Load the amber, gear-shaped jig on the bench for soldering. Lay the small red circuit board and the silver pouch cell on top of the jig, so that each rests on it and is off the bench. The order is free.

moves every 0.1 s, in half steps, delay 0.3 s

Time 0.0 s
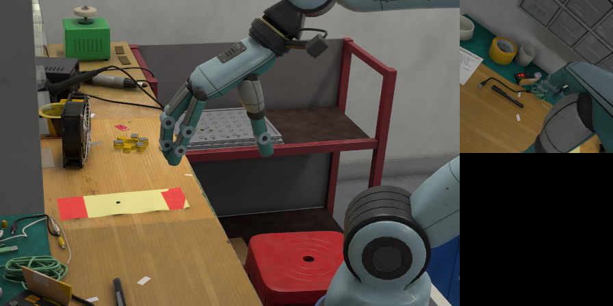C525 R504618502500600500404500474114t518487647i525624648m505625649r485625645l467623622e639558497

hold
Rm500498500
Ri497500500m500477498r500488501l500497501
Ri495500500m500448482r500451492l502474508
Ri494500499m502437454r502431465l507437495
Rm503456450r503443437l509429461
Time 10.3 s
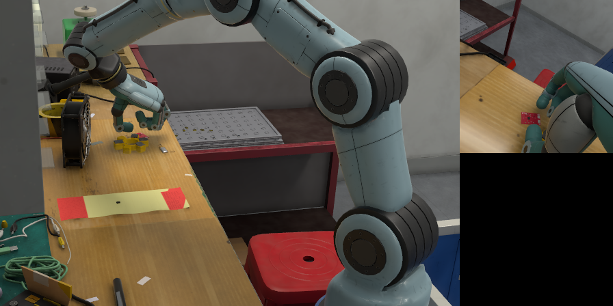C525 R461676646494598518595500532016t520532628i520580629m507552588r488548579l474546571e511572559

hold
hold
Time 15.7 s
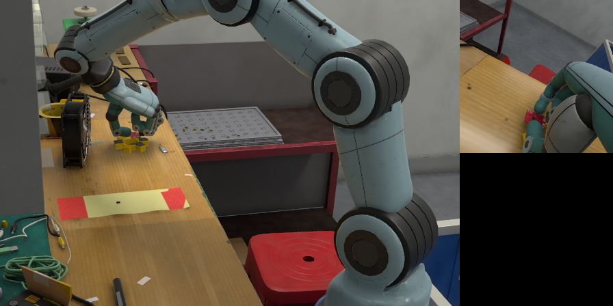C525 R459674638495598518596500528007t521537627i521570630m507553580r488549572l475548564e510571555

Rt500500501i500499500
Rt500499500i500501500
hold
Rt500498500i500503500m500500501r500500501l500500501
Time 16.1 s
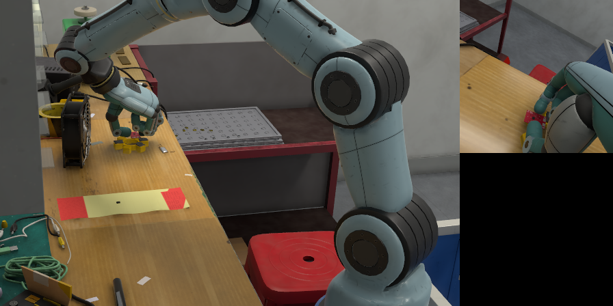C525 R459674638495598518596500528006t521538628i522570630m507553580r488549572l475548564e510571555

Rt500496500i499506500m500500503r500500502l500499503
Rt500498500r500500502l500499504
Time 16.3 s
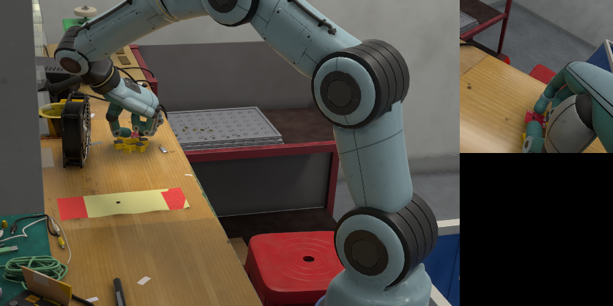C525 R459674638495598518596500528007t521537627i521571630m507553580r488549572l475548564e510571555

Rm500499506r500500502l501498503
R501494498r500500502l501499503
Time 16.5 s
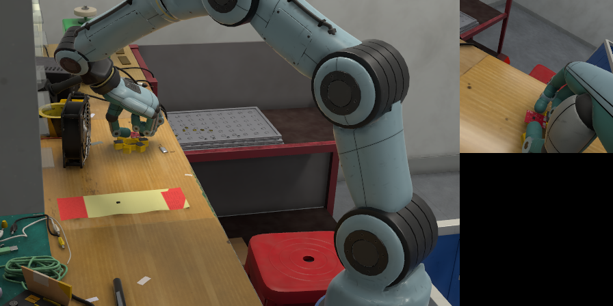C525 R459674638495598518596500528010t521535628i521574630m507553581r488549573l474548566e510571555

R501484498m500499504r500500502
R507474492502496501500m500500502r500500502
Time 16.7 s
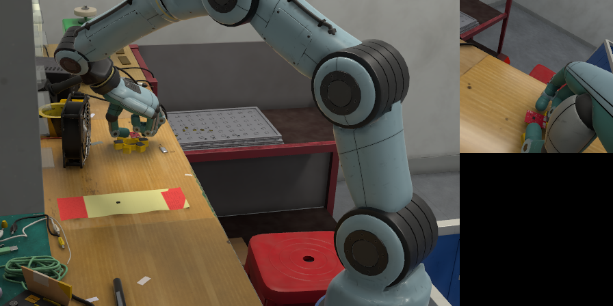C525 R459674638495598518596500528013t521534627i521577630m507552584r488549574l474547568e510571555

R514464483502492501500r500500502l500500501
R525466468500484500500r500499502
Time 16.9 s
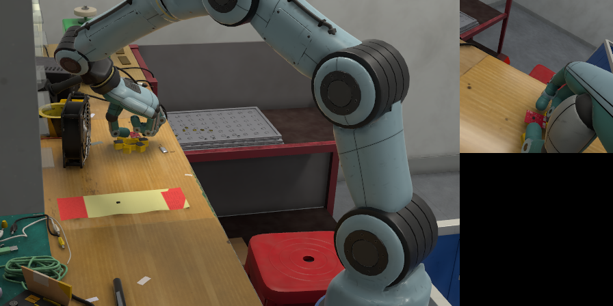C525 R459673638495598518596500528012t521534627i521577630m508551587r488549576l475546570e510570555

R538474452500474500500
R543486446498468499500r500499501
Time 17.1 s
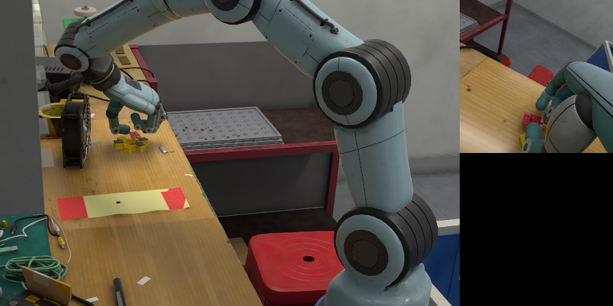C525 R459671637494598519596500530012t521534627i521577630m508551588r488549577l475546570e512568553

R543498446500464500500
R534504455500464500500
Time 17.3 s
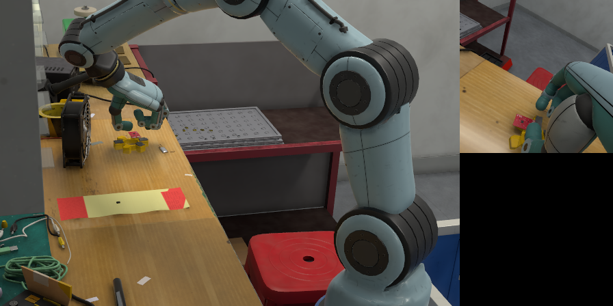C525 R463668632493598518593500538012t521534627i521577630m508551588r488548578l474546571e516565549

R526506464500468500500
R517504477500476500500
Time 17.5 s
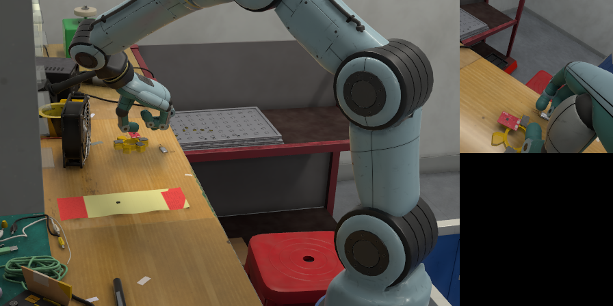C525 R466667629491598517589500545012t521534627i521577630m508551588r488548578l474546571e522561544

hold
R504500497500494500500
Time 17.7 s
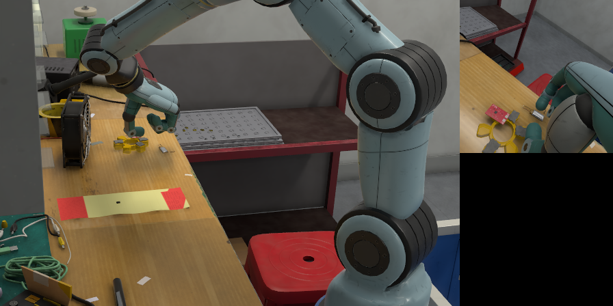C525 R468668625489598516584500554012t521534627i521577630m508551588r488548578l474546571e527558540

hold
hold
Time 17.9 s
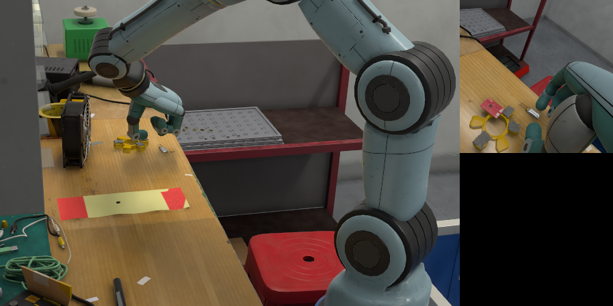C525 R469668624489598516581500559012t521534627i521577630m508551588r488548578l474546571e529557538

hold
R508506507500496500500t500501501
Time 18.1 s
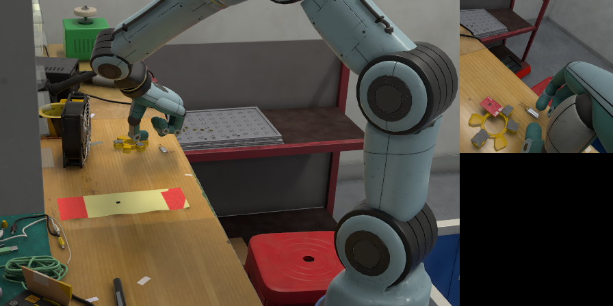C525 R469668624489598516581500559012t521534627i521577630m508551588r488548578l474546571e529557538

R517514511500492500500
R526526519500488500500
R530534521500486500500
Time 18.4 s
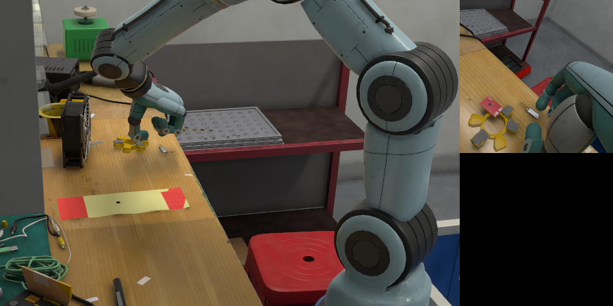C525 R469668624489598516581500559012t521534627i521577630m508551588r488548578l474546571e529557538

R526538519
R520536513500494500500
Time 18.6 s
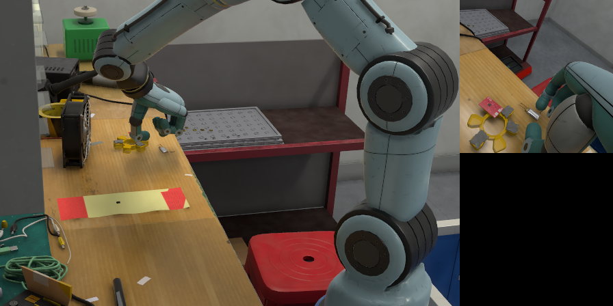C525 R471670625488598515579500561011t521535628i521577630m508551588r488548578l474546571e530557539

R511532506
R505524503
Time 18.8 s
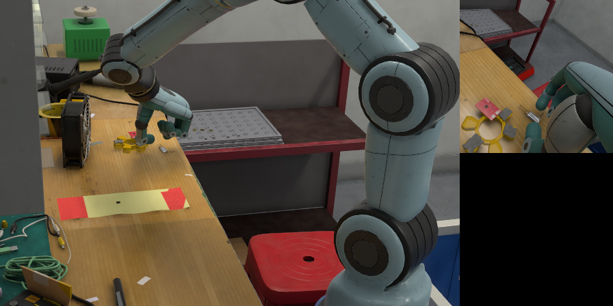C525 R473673627488598514576500565011t521535628i521577630m508551588r488548578l474546571e531557540

R502514501
hold
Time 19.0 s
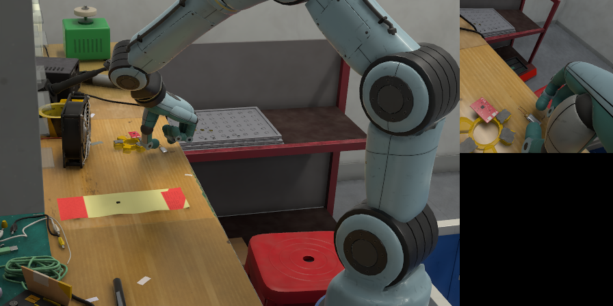C525 R475677628487598514575500566011t521535628i521577630m508551588r488548578l474546571e531558540

hold
Ri500498500
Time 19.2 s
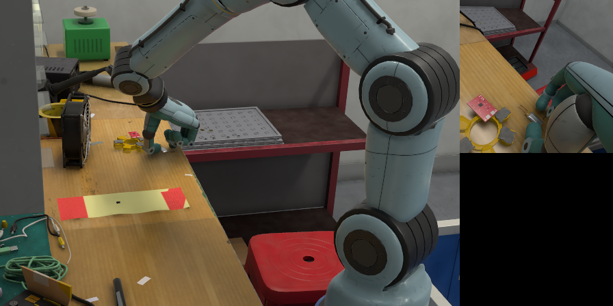C525 R475678628488598514575500566011t521535628i521577630m508551588r488548578l474546571e530559541

Rt500504500i501495500
hold
Ri501495500
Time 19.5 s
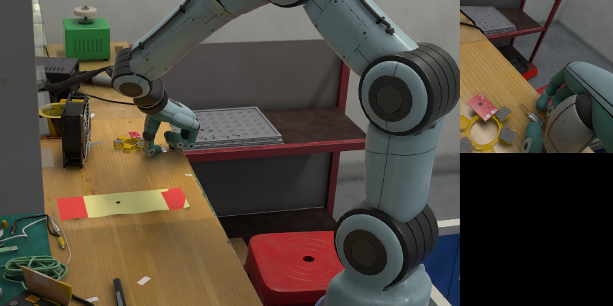C525 R475678628487598514575500566011t521535628i521577630m508551588r488548578l474546571e530559541

Ri500495500
Rt499501500i500495500
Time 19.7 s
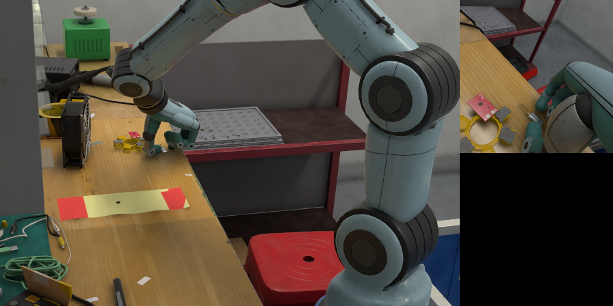C525 R475678628487598514575500566006t521538628i521573630m508551588r488548578l474546571e530559541

Rt499502500i500495500
Rt500503500i501495500
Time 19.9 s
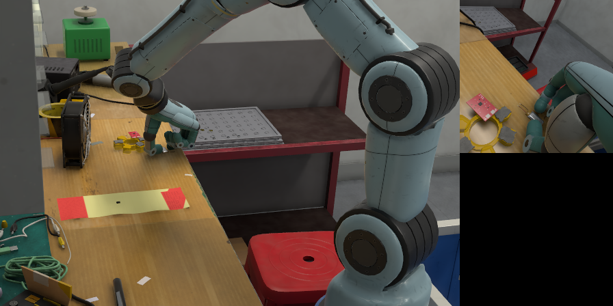C525 R475678628487598514575500566004t521539628i522571630m508551588r488548578l474546571e530559541

Rt500504500i501495500
Rt500501499i500499499
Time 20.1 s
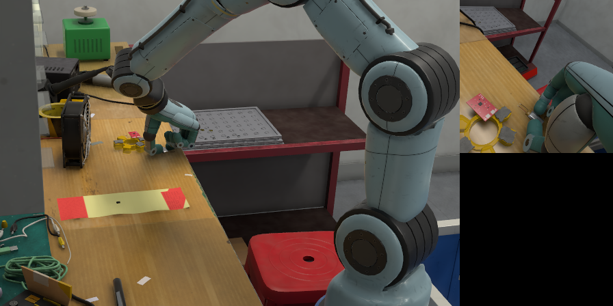C525 R475678628488598514575500566001t521541628i522567630m508551588r488548578l474546571e530559541

Rt500503498i500498497m500500497r500500497l501501498
Rm500500496l501501497
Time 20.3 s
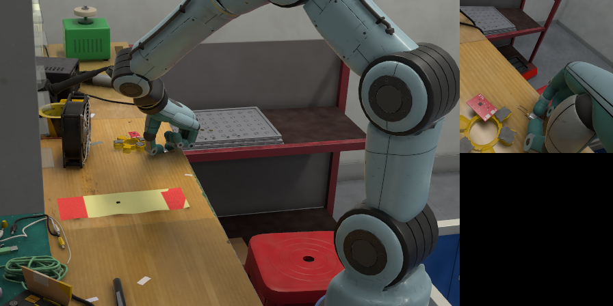C525 R475678628487598514575500566000t521541628i522566630m508551588r488548578l474546571e530559541

Rt501504499i501496499r500500496
Rm500500496r500500497l501500497
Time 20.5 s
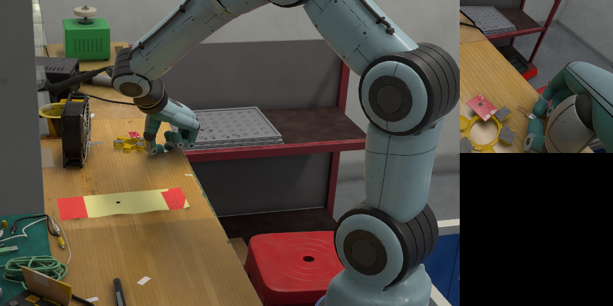C525 R475678628487598514575500566000t521541627i522566629m508552587r488548578l475546570e530559541

Rm500500496r500500497l501501497
Rm500500496r500500497l500501497
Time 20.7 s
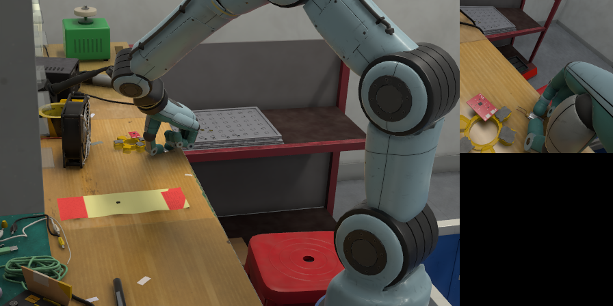C525 R475678628488598514575500566000t521541627i522566629m508552584r488548575l475547568e530559541

Rm500500496r500501497l500500497
hold
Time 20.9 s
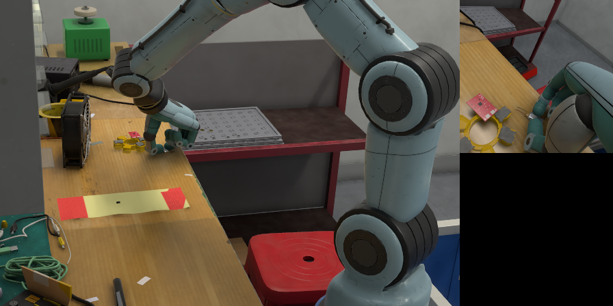C525 R475678628487598514575500566000t521541628i523565630m508552582r488548573l475547566e530559541

Rm500501498r500501498l500501498
R500498500
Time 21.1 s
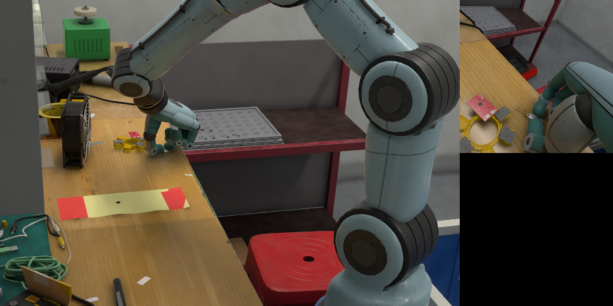C525 R475678628487598514575500566000t521541628i523565630m508552579r488548571l475548564e530559541

R500494500m500501499r499501498
R497484501
R496474500
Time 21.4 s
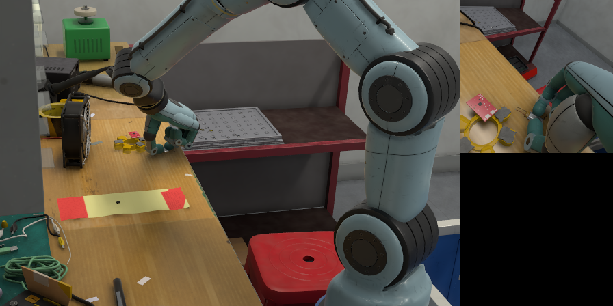C525 R475678628487598514575500566000t521541628i523565630m508552577r489549570l475548563e530559541

R489462499500498500500t500503499i500498499m500500501r500501500
R483456498500494500500t500502499m500500502r500500501l501500501
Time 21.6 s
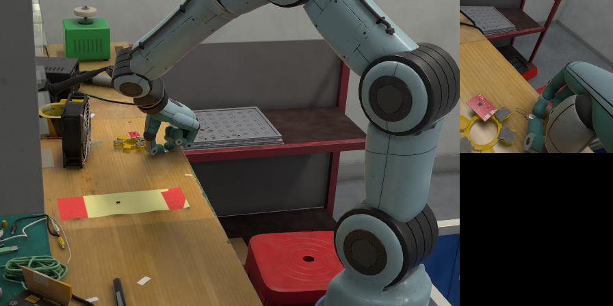C525 R475678628488598514575500566000t521541628i523565630m508553577r488550569l474549562e531559541

R474456497500492500500m500499503r500500502l501499502
R463460496500490500500r500499502
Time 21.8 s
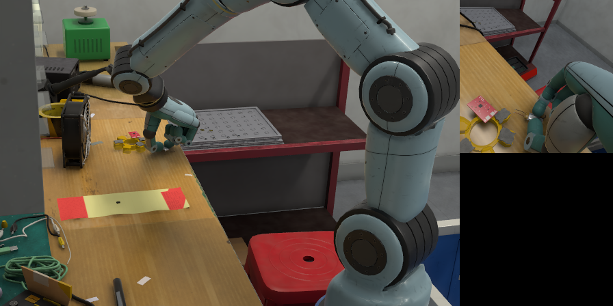C525 R475674628487598514575500566000t521541628i522565630m508553577r488550569l474549562e531558540

R462470495500490500500m500500502r500500502
R466482495500490500500
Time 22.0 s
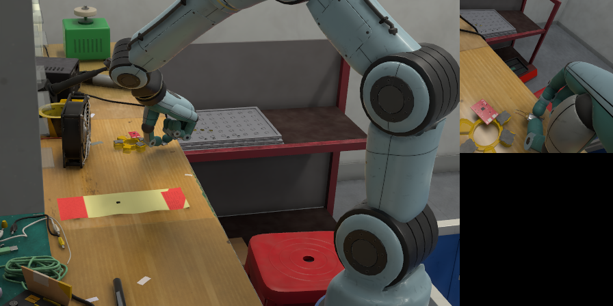C525 R473672628487598514574500567000t521541628i522565630m508553578r488550569l475549563e532556539

R479490497500492500500
R487494499
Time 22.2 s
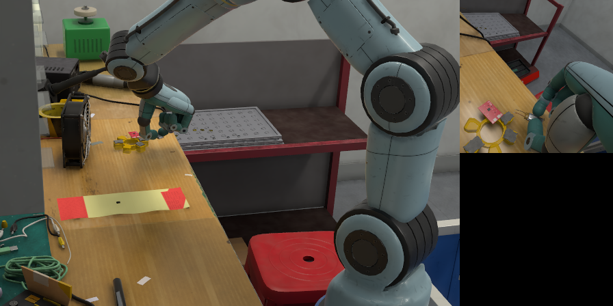C525 R470668628487598514572500569000t521541628i522565630m508552580r488549571l475548564e532556538

hold
hold
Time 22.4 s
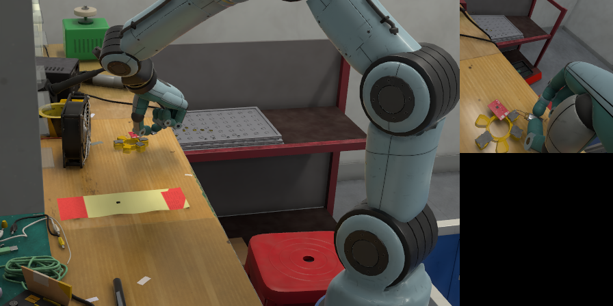C525 R467667627487598513570500571000t521541628i522565630m508552580r488549571l475548564e531556538

R500500500
hold
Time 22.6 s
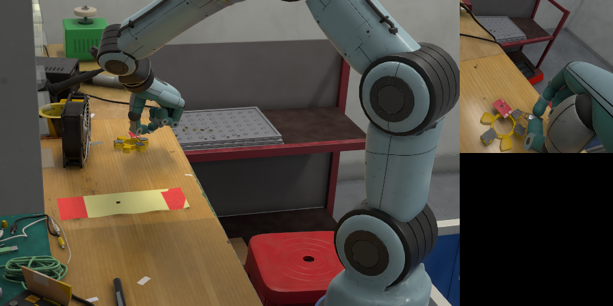C525 R466666627487598513569500572000t521541628i522565630m508552580r488550572l475548564e531556538

R500502500
R494506499
R488514498500502500500
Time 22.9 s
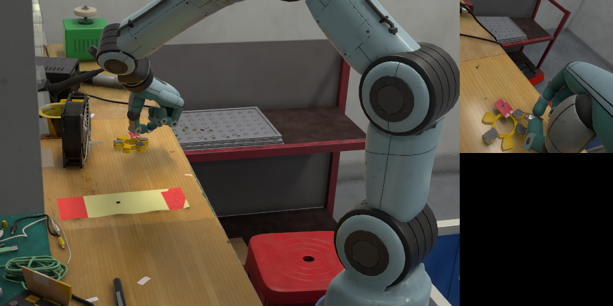C525 R466666627486598513569500572000t521541628i522565630m508552580r488550572l475548564e531556538

R483522498
R482528499500504500500
R487528499
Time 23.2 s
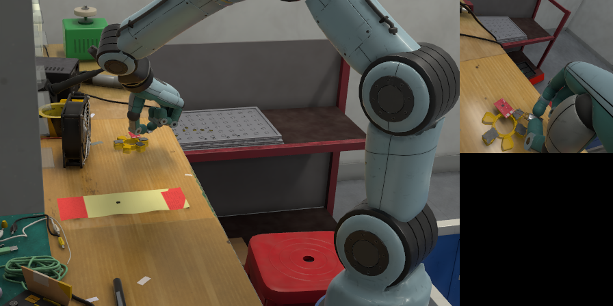C525 R466667627486598513569500572000t521541628i522565630m508552580r488550572l475548564e530556538

R491526500
R496518500
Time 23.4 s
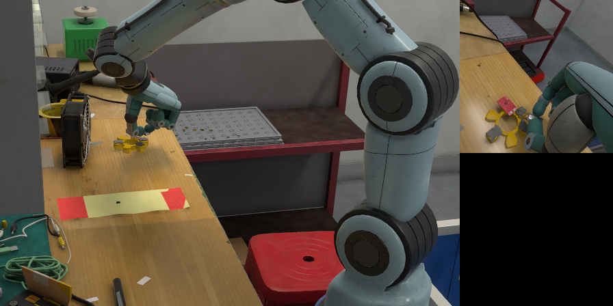C525 R464669627487598513570500572000t521541628i522565630m508552580r488550572l475548564e528558539

R500514500
R500508500
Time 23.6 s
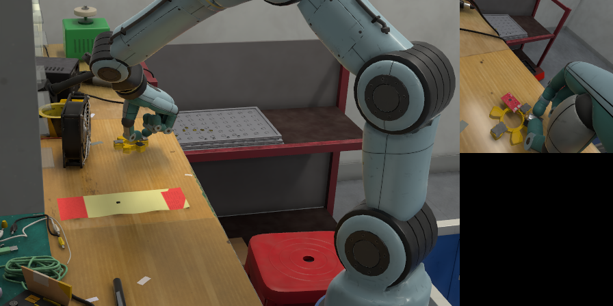C525 R463671627487598513570500571000t521541628i522565630m508552580r488550572l475548564e527559540

hold
hold
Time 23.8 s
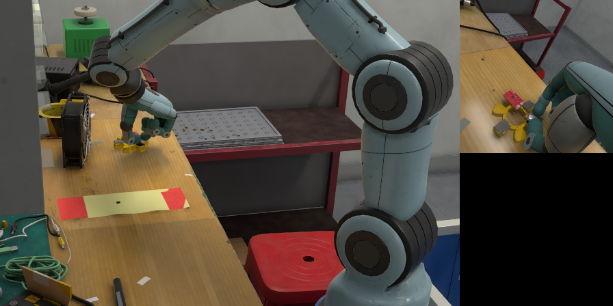C525 R463673627487598514571500571000t521541628i522565630m508552580r488550572l475548564e526559540

hold
hold
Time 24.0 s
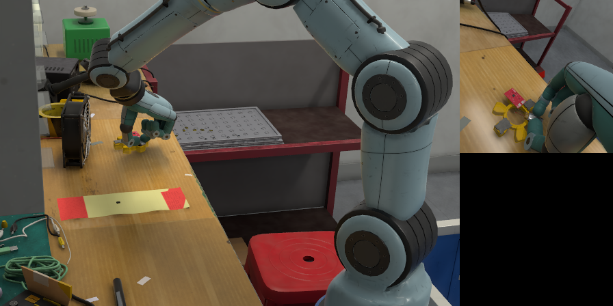C525 R463673627487598514570500571000t521541628i522565630m508552580r488550572l475548564e526559540

Rt501502499i500499499l500500501
Rt500501500i500499500l500500501
